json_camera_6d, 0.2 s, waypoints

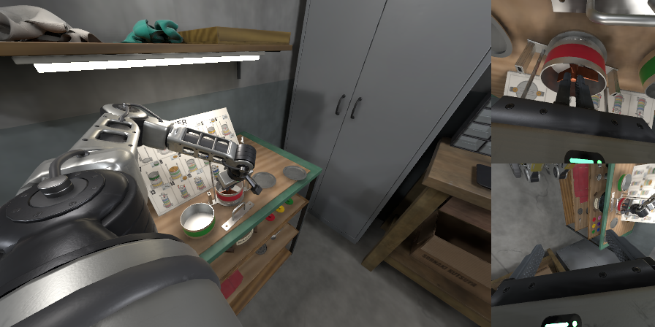R 309 163 -82, -26 42 87, -66 -73 16, 110. L -62 86 621, -28 49 83, -80 36 -48, 11. Base. Head 49 35. Camera 1353, 0 -81 -58
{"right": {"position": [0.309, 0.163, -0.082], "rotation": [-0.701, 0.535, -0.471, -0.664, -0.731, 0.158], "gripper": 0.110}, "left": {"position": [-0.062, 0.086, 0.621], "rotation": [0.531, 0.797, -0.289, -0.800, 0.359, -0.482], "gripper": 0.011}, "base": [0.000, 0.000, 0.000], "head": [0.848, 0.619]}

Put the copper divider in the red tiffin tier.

{"right": {"position": [0.309, 0.163, -0.082], "rotation": [-0.701, 0.535, -0.471, -0.664, -0.731, 0.158], "gripper": 0.110}, "left": {"position": [-0.062, 0.087, 0.621], "rotation": [0.531, 0.794, -0.295, -0.799, 0.354, -0.485], "gripper": 0.022}, "base": [0.000, 0.000, 0.000], "head": [0.847, 0.619]}
